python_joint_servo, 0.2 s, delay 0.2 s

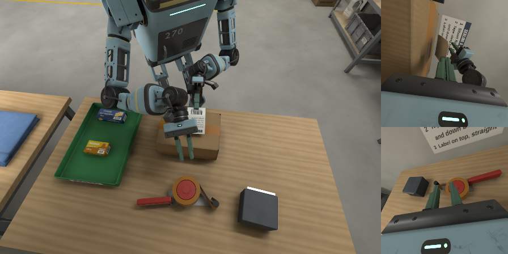R joints 61 33 -35 108 -1 -80 -114, 645 -295 951, 83 -28 -48, -40 -90 -17, 24. L joints 47 4 -65 109 -33 -48 -39, 465 -143 925, 83 -55 -11, 10 -5 99, 0. Torso joints 423. Base. Camera 865 -400 1520, -47 26 -84, 51 86 -1
right.servo_j([1.069, 0.575, -0.618, 1.877, -0.023, -1.404, -1.991])
right.gripper.move(0.024)
left.servo_j([0.813, 0.069, -1.131, 1.905, -0.583, -0.840, -0.680])
left.gripper.move(0.000)
torso.move(0.423)
base.move(0.000, 0.000, 0.000)

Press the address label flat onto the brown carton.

right.servo_j([1.036, 0.809, -0.678, 2.073, 0.193, -1.194, -2.255])
left.servo_j([0.876, 0.027, -1.158, 1.833, -0.512, -0.792, -0.710])
